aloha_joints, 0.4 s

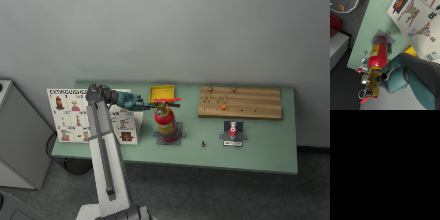R joints -35 80 154 -54 -94 -52, 614 161 268, 15 -99 0, 31 4 -95, 13, tips 15 35 123, 24 64 123, 6 62 123, -9 32 78, -18 32 70. Torso joints 708. Base. Camera -136 -367 1557, 48 28 -83, 29 -94 -15
[-0.605, 1.397, 0.154, -0.936, -1.649, -0.911, 0.14, 0.015, 0.035, 0.123, 0.024, 0.064, 0.123, 0.006, 0.062, 0.123, -0.009, 0.032, 0.078, -0.018, 0.032, 0.070, 0.708, 0.000, 0.000, 0.000]

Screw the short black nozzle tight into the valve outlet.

[-0.625, 1.375, 0.131, -1.040, -1.543, -0.676, 0.00, 0.017, 0.050, 0.115, 0.023, 0.054, 0.120, 0.005, 0.051, 0.119, -0.009, 0.031, 0.074, -0.016, 0.031, 0.066, 0.707, 0.000, 0.000, 0.000]
